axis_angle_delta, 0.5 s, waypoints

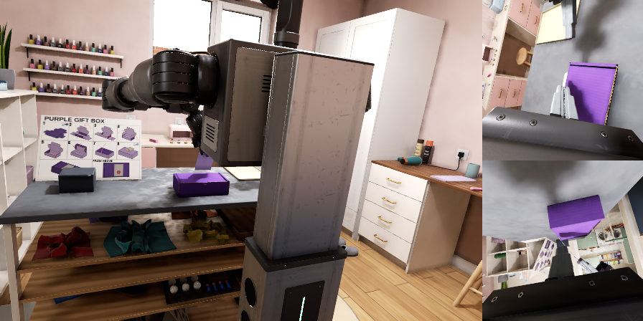R 575 -109 933, 2 86 -50, -100 0 -4, 0. L 533 34 974, 60 -38 -71, -76 1 -65, 0. Base. Camera -635 380 1238, 89 -39 -23, -38 -92 9

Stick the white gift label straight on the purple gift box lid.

right position: 0.0 0.0 0.0
left position: -1.1 0.1 -2.8; gripper: 0.0
base: 0.0 0.0 0.0
